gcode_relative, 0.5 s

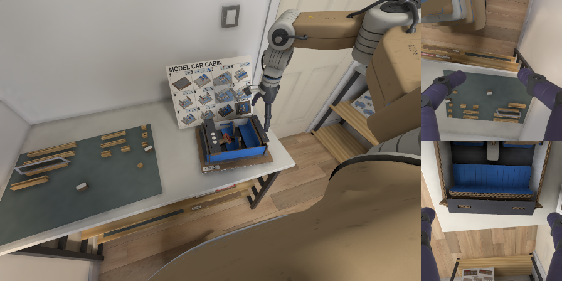R 402 -469 184, 1 0 -100, 93 -37 0, 126, tips 0 -75 146, 0 74 146. L 180 297 503, 0 1 -100, 4 100 1, 60, tips 0 39 146, 0 -38 146. Base. Head -31 52. Camera 80 -41 648, 53 -32 -78, -52 -85 0

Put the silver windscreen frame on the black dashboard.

T1 G91 G1 X12.0 Y15.9 Z0.4 A-0.5 B0.3 C33.3 S95.9
T1 M100 (thumb) 0.0 17.7 0.4
T1 M100 (index) 0.0 -21.5 0.2
T2 G91 G1 X0.0 Y0.0 Z0.0 A0.0 B0.0 C0.0 S60.2
